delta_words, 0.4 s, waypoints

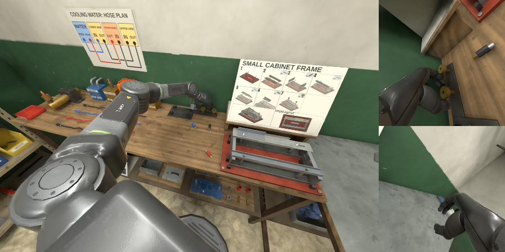R 621 342 103, 53 84 4, 77 -51 39, 33, tips 15 23 124, 24 70 125, 7 71 125, -10 40 66, -22 39 60. L 89 533 672, -3 93 37, -100 0 -8, 43, tips 15 -18 125, 24 -76 125, 7 -76 125, -10 -40 66, -22 -39 60. Base. Head 34 46. Camera 579, -1 72 69, 100 1 0

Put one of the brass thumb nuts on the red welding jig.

R right 0 close 1t500500500i500500500m500499500r500501499l500500500 L left 1 close 1t500500500i500500500m500500500r500500500l500500500 B500500500
